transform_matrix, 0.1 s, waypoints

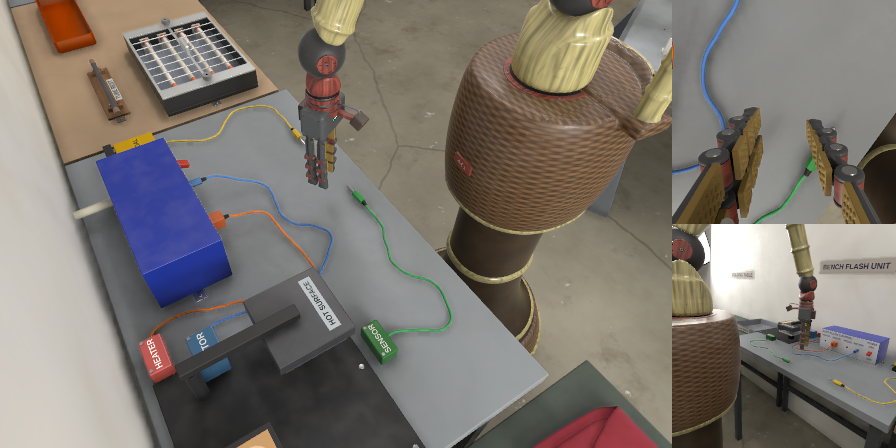R 506 -87 95, 1 0 -100, -80 -60 -1, 40. Base. Camera 787 594 802, -26 -58 -77, -91 42 -1
matrix: 0.600 -0.800 0.013 0.506 -0.800 -0.600 -0.002 -0.087 0.009 -0.009 -1.000 0.095; gripper: 0.040
base: 0.000 0.000 0.000

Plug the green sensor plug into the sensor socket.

matrix: 0.375 -0.927 0.009 0.455 -0.927 -0.375 -0.005 -0.054 0.008 -0.007 -1.000 0.076
base: 0.001 0.000 0.000
